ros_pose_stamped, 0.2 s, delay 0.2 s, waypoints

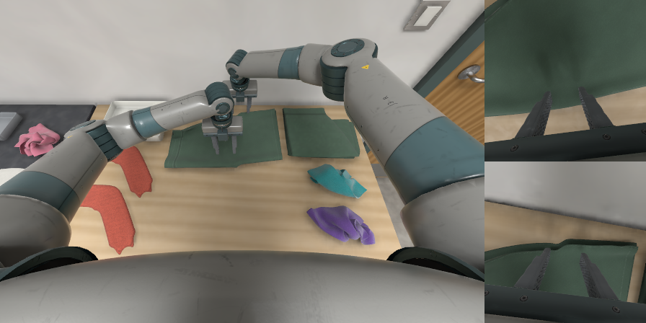R 762 10 860, 21 0 -98, 3 -100 1, 59. L 547 65 863, 0 0 -100, 5 -100 0, 54. Base. Head 0 60. Camera 124 1 1510, 50 0 -87, 0 -100 0
right_pose: {position: {x: 0.7624, y: 0.0099, z: 0.8601}, orientation: {x: 0.995, y: 0.013, z: 0.104, w: 0.002}}
right_gripper: {position: 0.0589}
left_pose: {position: {x: 0.5468, y: 0.0652, z: 0.8629}, orientation: {x: -1.000, y: -0.024, z: -0.001, w: 0.001}}
left_gripper: {position: 0.0535}
base: {forward: 0.0000, left: 0.0000, turn_left: 0.000}
head: {pan: 0.001, tilt: 1.045}

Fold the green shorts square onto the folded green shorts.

right_pose: {position: {x: 0.7547, y: 0.0355, z: 0.8538}, orientation: {x: 0.994, y: 0.004, z: 0.107, w: -0.002}}
right_gripper: {position: 0.0538}
left_pose: {position: {x: 0.5328, y: 0.0586, z: 0.8569}, orientation: {x: -1.000, y: -0.029, z: 0.002, w: -0.003}}
base: {forward: -0.0004, left: 0.0000, turn_left: 0.000}
head: {pan: 0.001, tilt: 1.038}
